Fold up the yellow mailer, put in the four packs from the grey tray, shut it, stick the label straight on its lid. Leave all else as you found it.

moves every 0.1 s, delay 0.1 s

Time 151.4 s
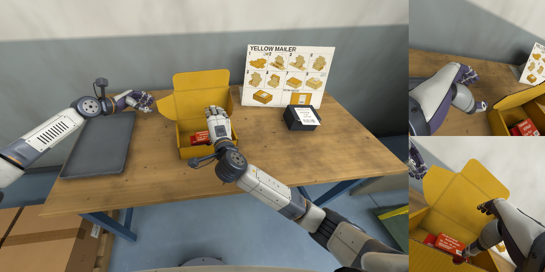C548 R505608369487565575488424564096t515488623i521606624m504606625r487606621l472604602e588619279 L446601394585551515518500402053t515487625i521419625m504419625r487418622l473416609e379578283 E498549

R495517534 L533496514
R499513515 L515498505
R501513504
R500516504t500497499
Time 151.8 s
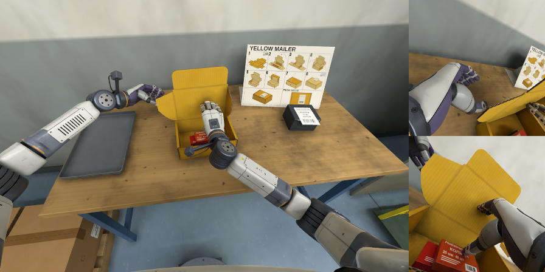C548 R502613381486565575488424563096t515491624i521606624m504606625r487606621l472604602e581618285 L456599399585550515518500402053t515487625i521419625m504419625r487418622l473416609e386579292 E498549

hold
R502515505t502492498
Rt503489497
Rt503487496 L500502502
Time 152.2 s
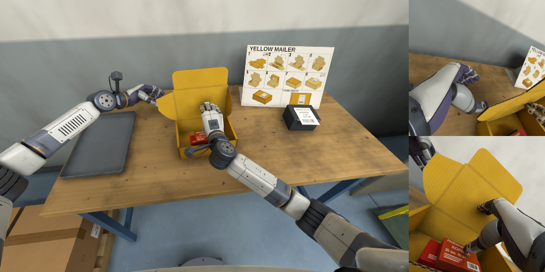C548 R502614381486565575488424564094t514497625i521606624m504606625r487606621l472604602e580618285 L456599399585550516518501402053t515487625i521419625m504419625r487418622l473416609e386579292 E498549

Rt503484495
Rt503482494
Rt503481493
Rt503479493 L499502494t500501500
